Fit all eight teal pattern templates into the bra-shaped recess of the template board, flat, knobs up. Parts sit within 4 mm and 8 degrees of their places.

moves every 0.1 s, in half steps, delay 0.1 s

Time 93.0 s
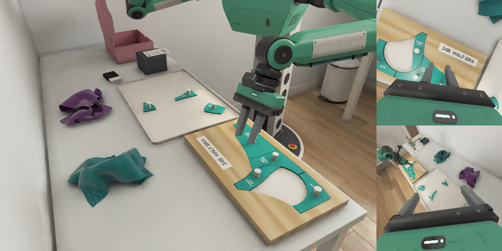C534 R465532519495564423401507512110e433566613 L530606392473593473430500571030e635548425

L487498576501464498500e469498497
L489498575501466498500e466496497
L487498576501466498500e457502497
L487498576501464498500e454502498
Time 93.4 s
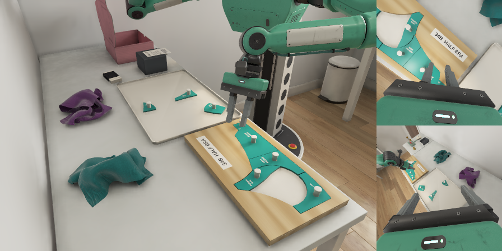C534 R465532519495564423401507512110e433566613 L526606408481593468413500550030e628548425

L487498576501464498500
L487498576500464500500
L487498576502466501500
L489498575503466500500
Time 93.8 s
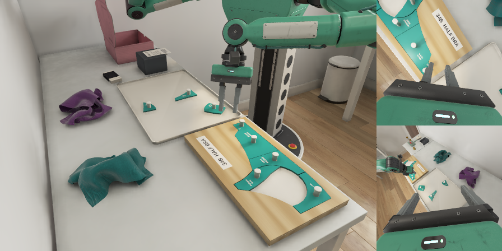C534 R465532519495564423401507512110e433566613 L523606427492593464402500522030e617549425

L487500576501464498500
L487500576501464498500
L487504576500466500500
L490510573502466501500
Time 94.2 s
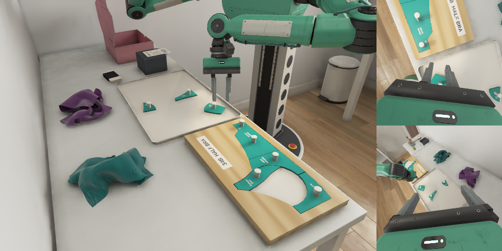C534 R465532519495564423401507512110e433566613 L519606444502593464400500495030e603552427

L490522563502470501500e447520515
L494534550501478498500e454506513
L497538531501488498500e469496508
L499536510e485502505
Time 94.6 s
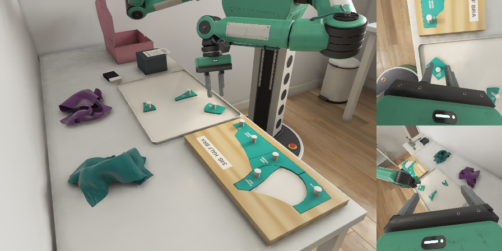C534 R464532519495564423401507512110e433566613 L517613455508594466402500478030e594554429

L502522501e500504500
L503506500
hold
hold
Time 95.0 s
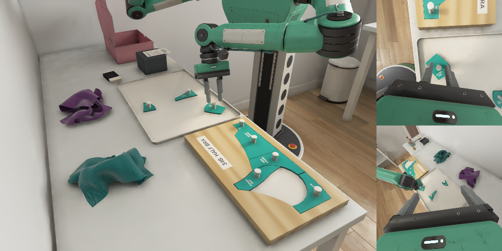C534 R465532519495564423401507512110e433566613 L517616455508594466402500478030e594555429

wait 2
L503498500499498502500
L504500498
L503500500500500500500
hold
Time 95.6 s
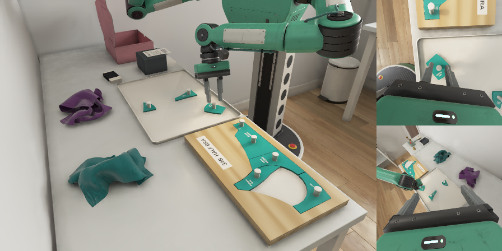C534 R465532519495564423401507512110e433566613 L517616454508594466403500477030e594555429

hold
L503498500
L502504501
L500516503500500503500
L500520503500500503497
